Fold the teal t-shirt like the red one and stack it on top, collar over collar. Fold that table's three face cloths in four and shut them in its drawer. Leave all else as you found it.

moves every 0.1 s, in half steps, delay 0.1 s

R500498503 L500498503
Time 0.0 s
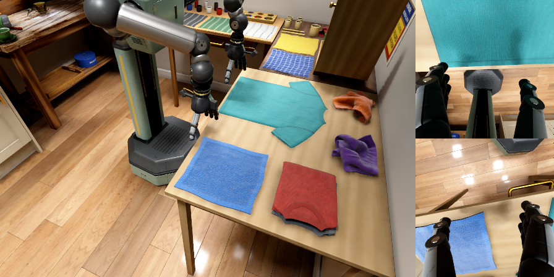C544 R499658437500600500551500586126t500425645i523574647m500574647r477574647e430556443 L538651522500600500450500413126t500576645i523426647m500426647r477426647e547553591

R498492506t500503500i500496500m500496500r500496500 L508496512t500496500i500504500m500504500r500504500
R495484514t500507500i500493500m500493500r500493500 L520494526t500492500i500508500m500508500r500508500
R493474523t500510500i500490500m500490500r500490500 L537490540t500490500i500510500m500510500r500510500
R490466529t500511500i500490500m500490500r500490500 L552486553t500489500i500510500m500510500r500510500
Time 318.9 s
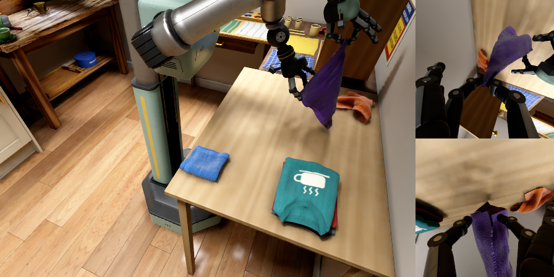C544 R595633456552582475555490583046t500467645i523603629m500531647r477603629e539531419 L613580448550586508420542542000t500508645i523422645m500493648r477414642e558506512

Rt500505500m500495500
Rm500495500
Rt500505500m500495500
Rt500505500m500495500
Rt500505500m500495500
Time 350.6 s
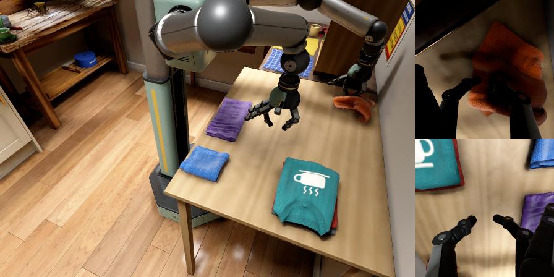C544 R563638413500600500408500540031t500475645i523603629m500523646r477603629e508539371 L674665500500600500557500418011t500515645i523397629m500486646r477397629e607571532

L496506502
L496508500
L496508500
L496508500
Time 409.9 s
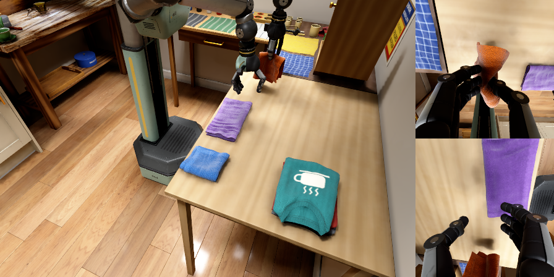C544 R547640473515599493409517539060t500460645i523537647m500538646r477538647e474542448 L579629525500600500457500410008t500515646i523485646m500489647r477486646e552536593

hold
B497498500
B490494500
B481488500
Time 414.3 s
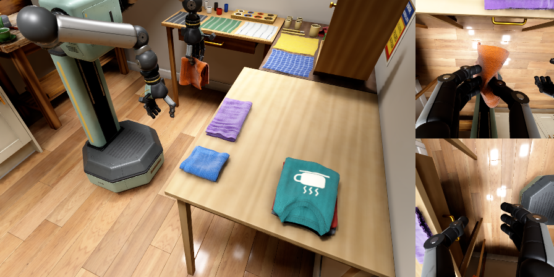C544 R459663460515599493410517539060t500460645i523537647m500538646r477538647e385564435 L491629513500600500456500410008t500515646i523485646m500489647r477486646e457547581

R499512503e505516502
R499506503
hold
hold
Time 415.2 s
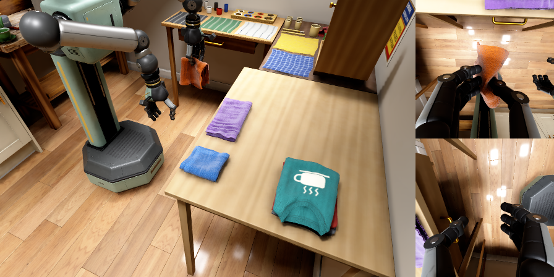C544 R459665460515599493410517539060t500460645i523537647m500538646r477538647e385567436 L491629513500600500457500410008t500515646i523485646m500489647r477486646e456548580

hold
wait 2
R503502507497500493500t500503500i500497500m500497500r500497500 L501500513500498500500
R508506514494500487500t500507500i500493500m500494500r500493500 L503498523500496500500
R511510521491500480500t500510500i500490500m500490500r500490500 L506498533500494500500
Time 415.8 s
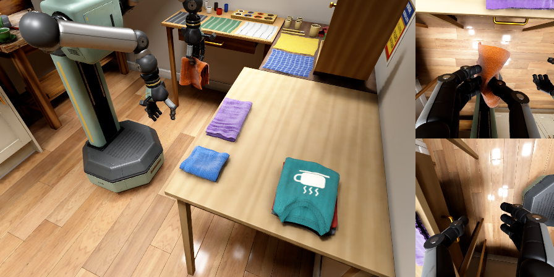C544 R459666461519598492410521539058t500461645i523536647m500537646r477537647e385567435 L491629514500600501457501410008t500514646i523485646m500489647r477486646e456548581

R516512526489500474500t500512500i500489500m500489500r500488500 L509498540500492500500
R520514526489500474500t500502500i500499500m500499500r500498500 L511498541500490500500
R522516525489500474500t500510498i500495499m500495499r500495499 L511498541500490500500
R523518523488500473500t500502500i500497500m500498500r500498500 L510498544500490500500
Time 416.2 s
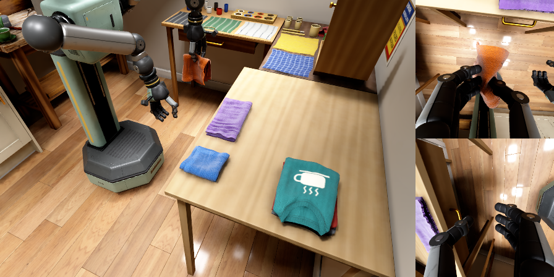C544 R464669465536592484415539537041t500470645i523528647m500528646r477528647e386569435 L494629522500600500463500407008t500515646i523485646m500489647r477486646e458547588

R523516523488500473500t500505500i500495500m500495500r500495500 L510498544500490500500
R523516523488500473500t500500501i500500501m500499500r500499500 L510498542500490500500
R525516522488500473500t500509498i500496499m500496499r500495499 L510500542500492500500e503496527
R525518522488500473500t500501500i500499500m500499500r500499500e534546507 L511500541500492500500e496488526
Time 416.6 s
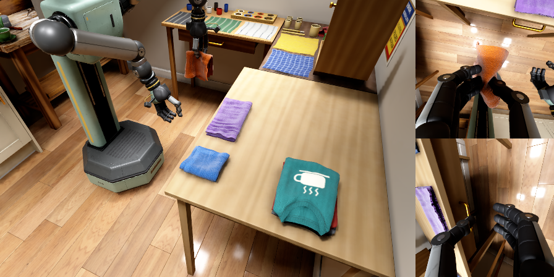C544 R470673470553581477425558532034t500474645i523524647m500525646r477524647e392573437 L496629531500600500470500405008t500515646i523485646m500489647r477486646e461547596

R527518521488500473500t500503499i500497499r500498499e534552507 L510498542500490500500
R531522521488500473500t500498501i500500501m500499501r500501500e540544517 L511496545500490500500
R538526523488500473500 L514498553500488500500
R545526524489500474500r500501501 L515498554500488500500
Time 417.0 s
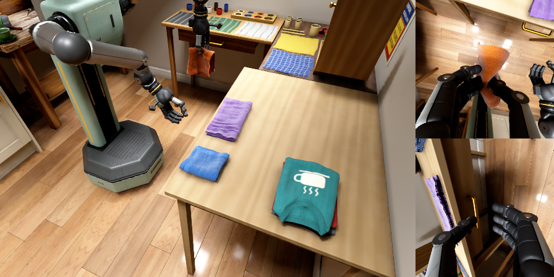C544 R477677474568566470439575526030t500476644i523523647m500524646r477523646e400582439 L499629540500600500477500403008t500515646i523485646m500489647r477486646e461545604

R546526521489500474500 L513500555502488499500
R544526516489500474500i500500499 L512498552502488499500
R543526514490500476500 L512496547500488500500
R545526513492500477500 L512496547500488500500
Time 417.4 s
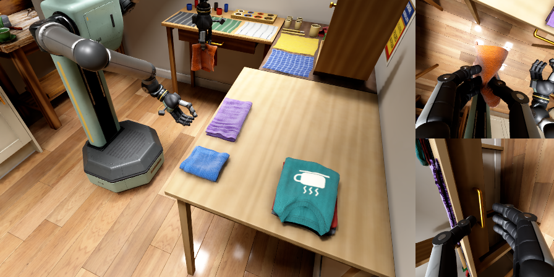C544 R488683478579550465454587519030t500475645i523523647m500523647r477523647e409591446 L502629551500600500486500401008t500515646i523485646m500489647r477486646e462545613

R547526512490500478500 L511500545500490500500
R537520510492498482500 L509500535500492500500
R523514507495498489500 L504498524500494500500
R512504501498500495500
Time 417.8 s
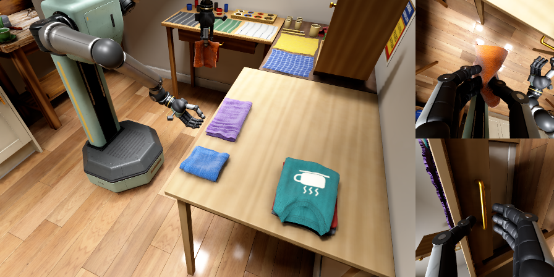C544 R497688480586536463467593514030t500475645i523523646m500523647r477523647e419595457 L505629560500600500493500400008t500515646i523485646m500489647r477486646e462546620

L496496502
L497498499
hold
hold
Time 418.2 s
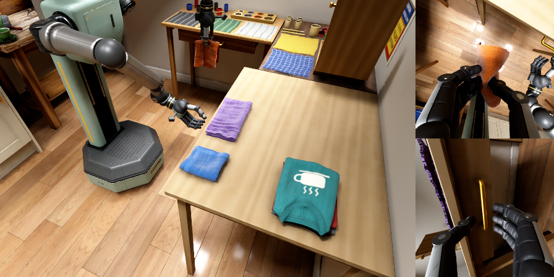C544 R498689480586534462468594513030t500475645i523523646m500523647r477523647e420596459 L505629561500600500494500400008t500515646i523485646m500489647r477486646e462546622

hold
R497498499 L497498497
hold
R497498499
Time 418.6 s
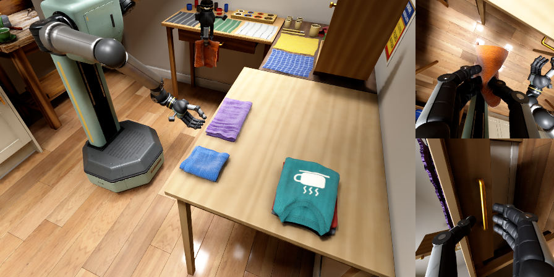C544 R498689480586534462468594513030t500475645i523523646m500523647r477523647e420596459 L505629560500600500494500400008t500515646i523485646m500489647r477486646e462546621

hold
hold
hold
hold
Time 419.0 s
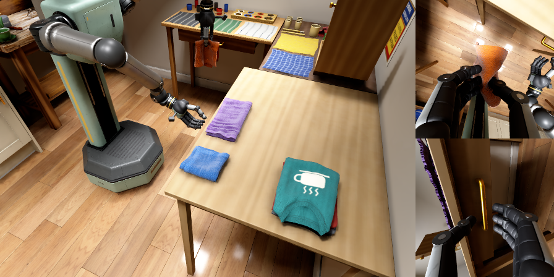C544 R498689480586534462468594513030t500475645i523523646m500523647r477523647e420596459 L505629560500600500494500400008t500515646i523485646m500489647r477486646e462546621

hold
hold
hold
hold
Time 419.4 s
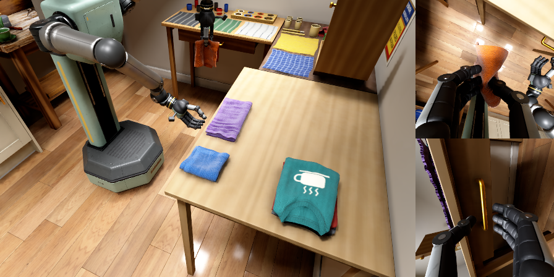C544 R498689480586534462468594513030t500475645i523523646m500523647r477523647e420596459 L505629560500600500494500400008t500515646i523485646m500489647r477486646e462546621

hold
R505500498
R513504494
R518506492
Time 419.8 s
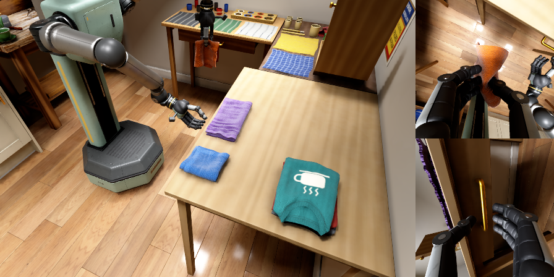C544 R499689480586534462468594513030t500475645i523523646m500523647r477523647e420596459 L505629560500600500494500400008t500515646i523485646m500489647r477486646e462546621

R523508488
R525508487
R526508489
R526508489e505514502
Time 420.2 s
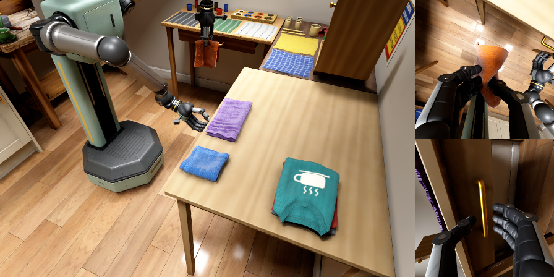C544 R504691477586534462468594513030t500475645i523523646m500523647r477523647e422596463 L505629560500600500494500400008t500515646i523485646m500489647r477486646e462546621

R524510490e497522493
R518508490e499518494
R512504493e498510501
Re502506499
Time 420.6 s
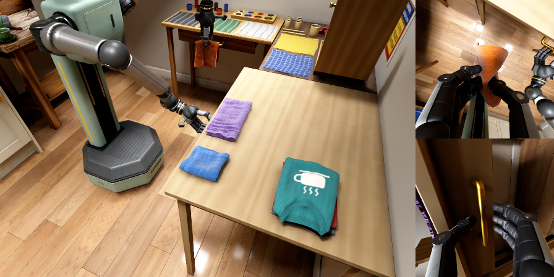C544 R509693475586534462468594513030t500475645i523523646m500523647r477523647e422599462 L505629560500600500494500400008t500515646i523485646m500489647r477486646e462546621

hold
hold
hold
Rr500499500
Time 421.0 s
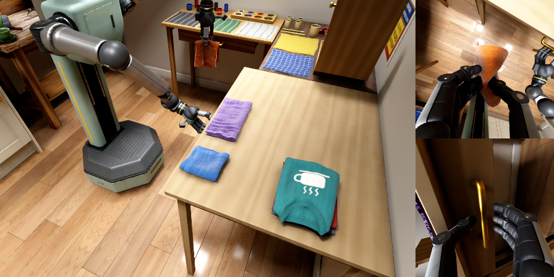C544 R510693475586534462468594513030t500475645i523523646m500523647r477523647e422599462 L505629560500600500494500400008t500515646i523485646m500489647r477486646e462546621

Rt500504500i500497500m500496500r500496500
Rt500505500i500496500m500495500r500494500
Rt500505500m500495500r500494500
Rt500505500i500496500m500495500r500494500
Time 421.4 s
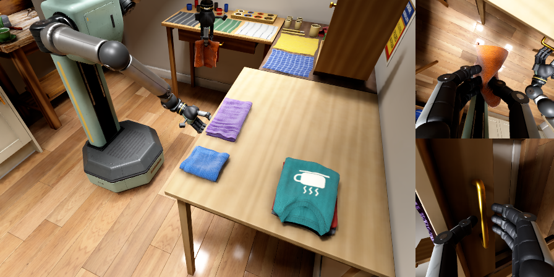C544 R510693475586534462468594513023t500478645i523520646m500519647r477519647e422599462 L505629560500600500494500400008t500515646i523485646m500489647r477486646e462546621

Rt500505500i500496500m500495500r500494500
Rt500505500i500496500m500495500r500494500
Rt500505500i500496500m500495500r500494500
Rt500505500i500496501m500495500r500494500
